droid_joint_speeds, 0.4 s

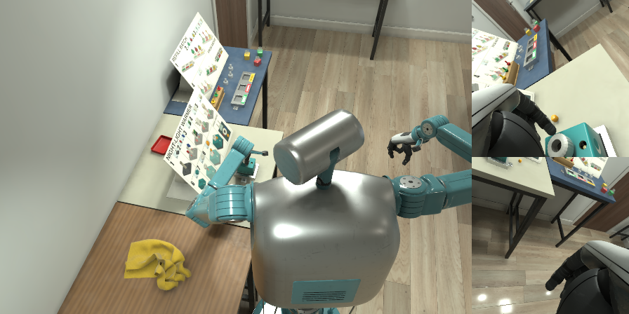R joints 76 84 -83 111 92 -56 -8, 390 -376 191, -21 -6 -98, 81 56 -21, 25, tips 15 19 124, 15 75 126, 6 43 74. L joints 27 27 -32 104 13 -79 40, 506 205 92, 0 -1 -100, -100 -9 0, 21, tips 16 -22 124, 15 -71 126, 7 -44 74. Torso joints 415. Base. Camera -577 187 1419, 64 3 -77, -1 -100 -6

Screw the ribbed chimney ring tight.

[0.00, 0.00, 0.00, 0.01, 0.00, 0.00, 0.01, 0.75, 0.000, 0.000, 0.000, 0.000, 0.000, 0.000, 0.000, 0.000, 0.000, 0.11, -0.63, 0.06, -0.37, -1.00, -0.86, 1.15, 0.78, 0.000, 0.000, 0.000, 0.000, 0.000, 0.000, 0.000, 0.000, 0.000, 0.000, 0.000, 0.000, 0.000]
